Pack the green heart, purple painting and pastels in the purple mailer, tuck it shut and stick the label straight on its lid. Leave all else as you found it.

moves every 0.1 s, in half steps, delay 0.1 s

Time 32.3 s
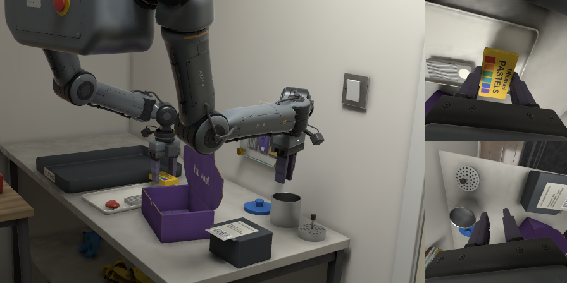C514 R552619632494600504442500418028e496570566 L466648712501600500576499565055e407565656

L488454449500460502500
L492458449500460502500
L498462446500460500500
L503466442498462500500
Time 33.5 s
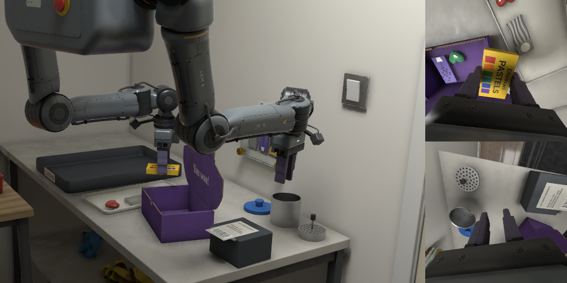C514 R552619631494600504442500418028e496570566 L469630675500600501498499600055e399576619

L532516449500462500500
L534522453500464500500
L531524460500468500500
L520516478500482500500
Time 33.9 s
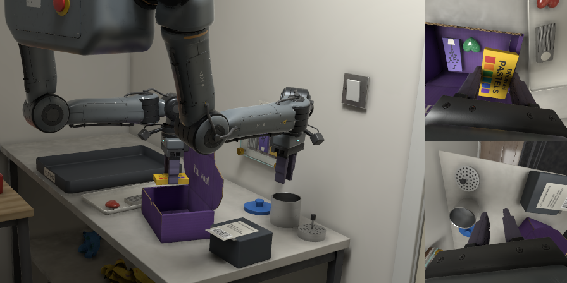C514 R552619631495600504442500418028e496570566 L476634664500600500471500596055e397576619

hold
hold
hold
L500524500
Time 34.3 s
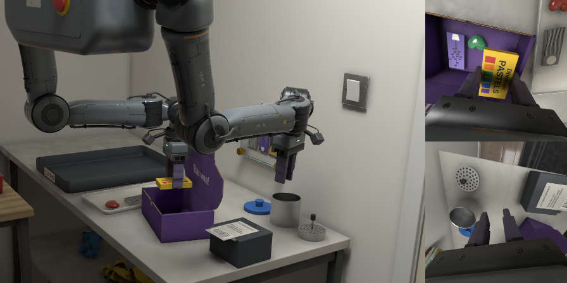C514 R552619631495600504442500418028e496570566 L477635662500600500466500594055e398576619

L500548500
L500566500
L500574500
L500570500
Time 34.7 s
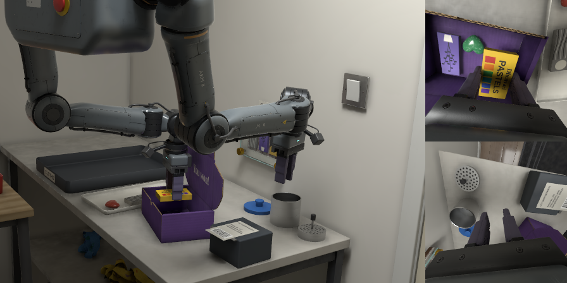C514 R552619631495600504442500418028e496570566 L477647662500600500466500594055e398576621

L500558500
L500544500
L500530500500500500507
L500514502
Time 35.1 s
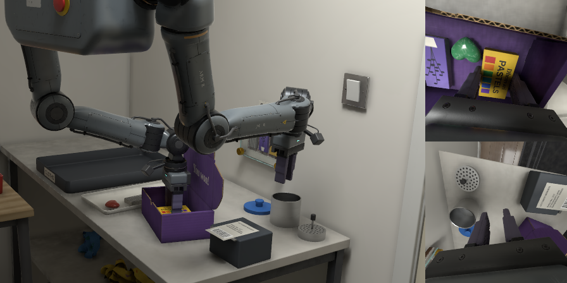C514 R552619631495600504442500418028e496570566 L477659662500600500466500594055e400576624

L500504500
hold
hold
hold
R500500498498498500500 L500468500
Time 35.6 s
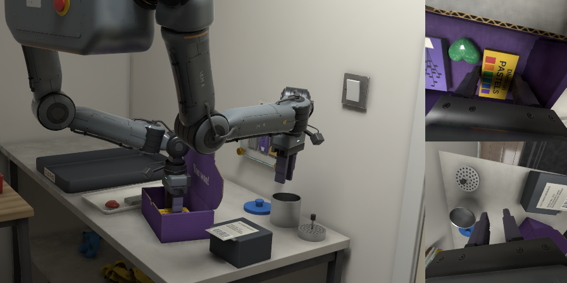C514 R552619631494600504442500418028e496570566 L477660662500600500466500594062e400576625

R502502494498494500500 L500436500
L498416502502502498500
L498414500502504496500
L498444502
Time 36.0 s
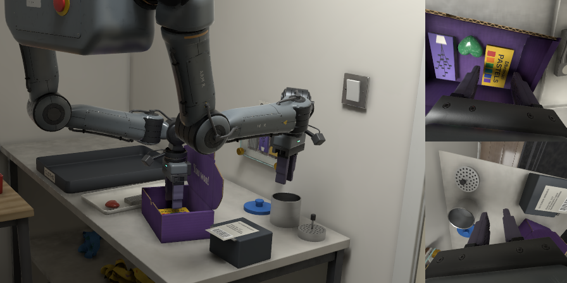C514 R552619631494600503444500417028e496570566 L477648662501600501467499594062e397576622

L500480500
Le503498492
hold
Le506498495
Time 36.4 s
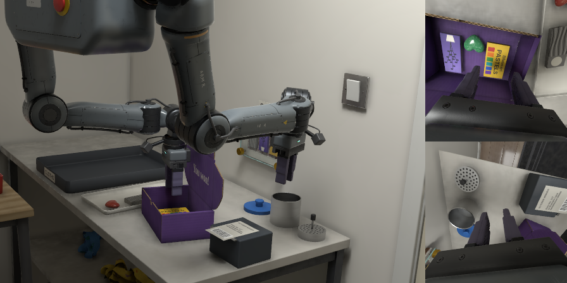C514 R552619631494600503444500417028e496570566 L477641662502600501468499595062e396576619

hold
L500494500502502498466e502500496
L492474503509510493500e477502492
L486454501513518485500
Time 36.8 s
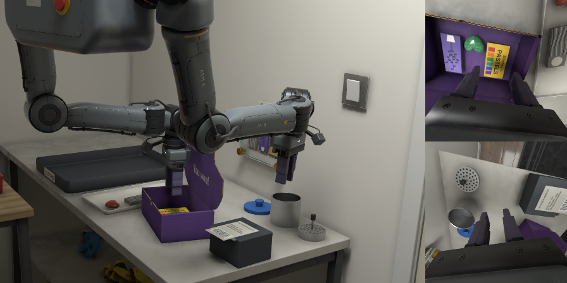C514 R552619631494600503444500417028e497570566 L477640662502600502468499595062e397576618

L481456506515524483500
L483462513513526485500
L486464521509530491500
L488464527506534495500
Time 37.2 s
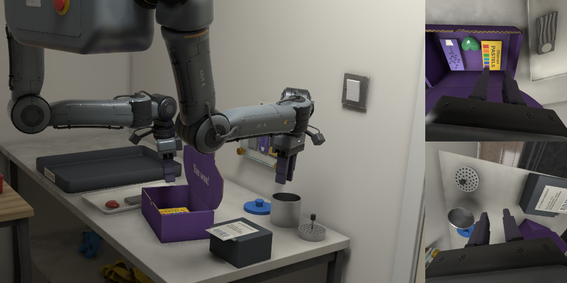C514 R552619631494600503444500417028e497570566 L473631664515598510484492598028e387576614

L489464533502534500500
L491466537500534504500
L493466542498534506500
L491468541497532508500
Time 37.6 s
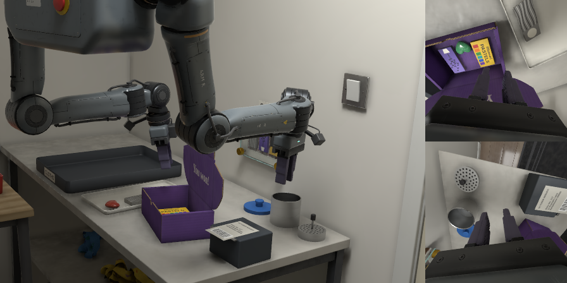C514 R552619631494600503444500417028e497570566 L471623671518598508510490599028e391576610

L493468542497532508500
L492468544495532510500
L492468544495532510500
L492468544497532510500
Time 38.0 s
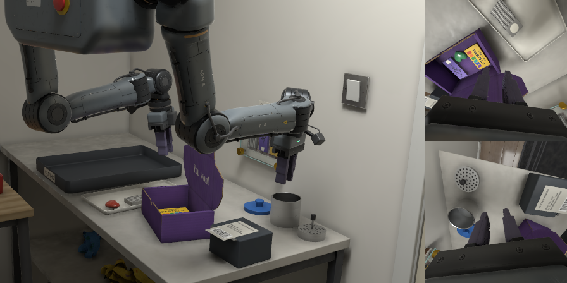C514 R552619631494600503444500417028e497570566 L469616680513599501535494594028e401576614

L493470542497532510500
L493474538497528508500
L496484522498516504500
hold
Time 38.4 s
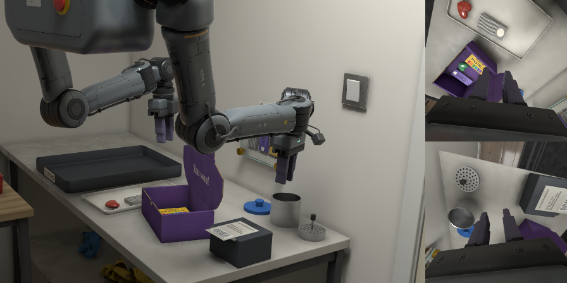C514 R552619631495600503444500417028e497570566 L468610689507600496556499583028e409574622

hold
hold
B500500499
B498506492
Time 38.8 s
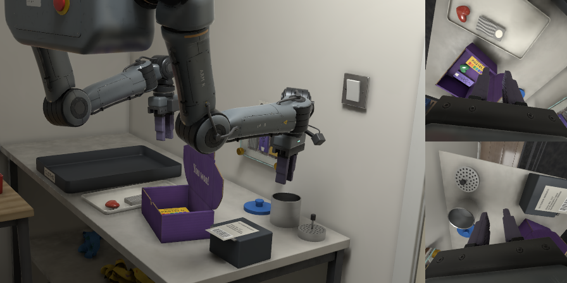C514 R552619631494600503444500417028e497570566 L468609690506600496558500582028e410574623

B497517481
B495529468
B494540457
B493549446
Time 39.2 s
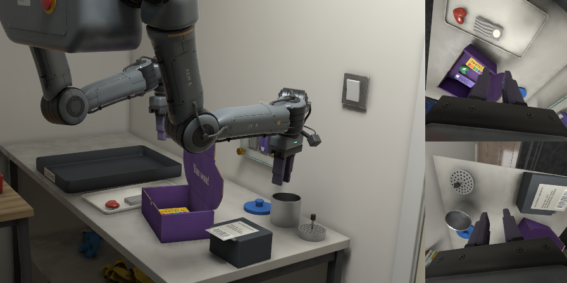C514 R549619627495600504439500421028e490570566 L469609692506600495563500578028e407574628

B493556438
B492560433
B492563430
B492564428
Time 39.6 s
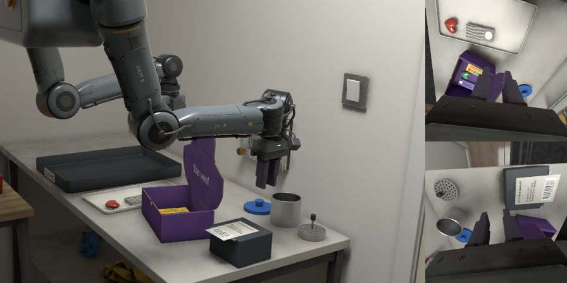C514 R537619617496600505425500434028e470570569 L471609697505600494577500564028e398574645

B492563430
B492560434
B493554440
B494546448
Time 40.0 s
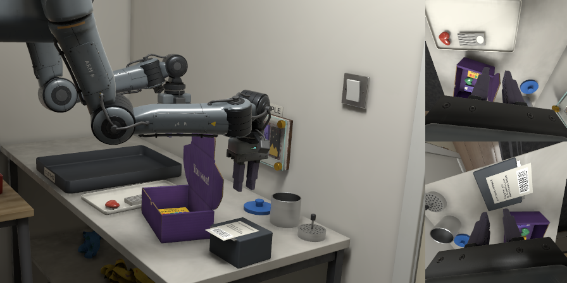C514 R523619610497600506413500451028e446570577 L474609702503600494588500547028e393574666

R502498498500500500500 B495537458
B496527469
B497516482
hold
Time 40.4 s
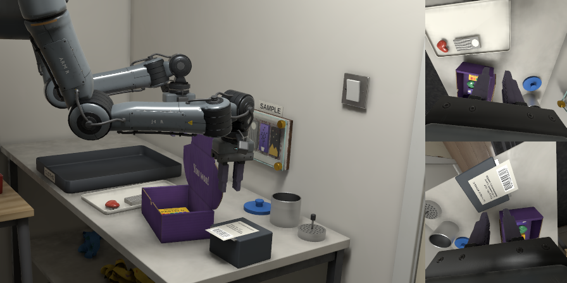C514 R514619608497600506407500462028e433570585 L477609704502600493593500536028e392574680

hold
hold
hold
hold
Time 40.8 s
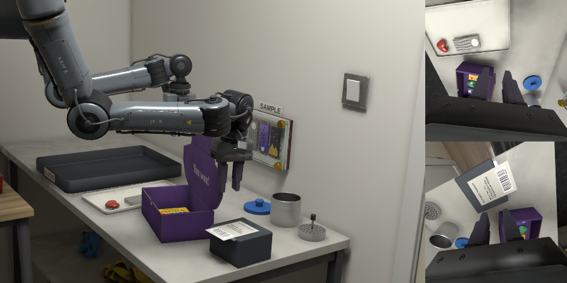C514 R514619607497600506407500462028e432570585 L478609704503600493593500536028e392574681

hold
L502522500
L506542499500502500500
L506548499
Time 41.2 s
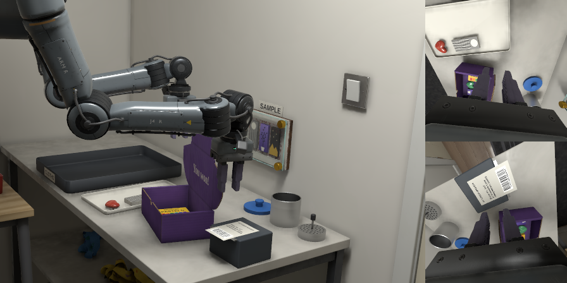C514 R514619607497600506407500462028e432570585 L478612704502600493594500535028e392574681

L506540499
L504524500
hold
hold
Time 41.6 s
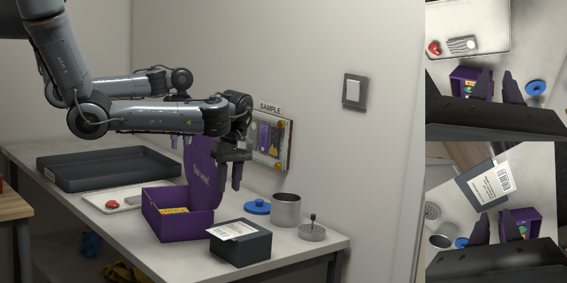C514 R514619607497600506407500462028e432570585 L479619704502600493594500535028e391574682

L500500500
R500500502 L500500498
R493500513500506500500 L507500485
R488502527500510500500 L513500469
R485502533500508500500 L515500463
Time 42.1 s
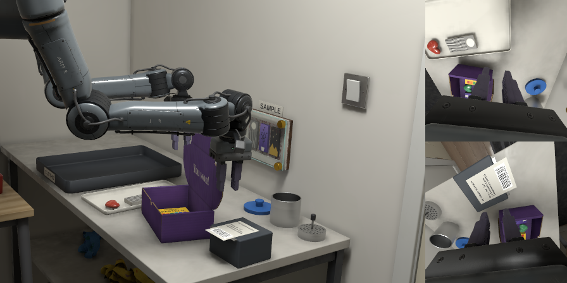C514 R513619609497600506406500465028e431570586 L480619701503600493594500535028e391574682

R487500533 L515500463
R489500533 L515500465
R490500529 L511500469
R493500517 L506500480
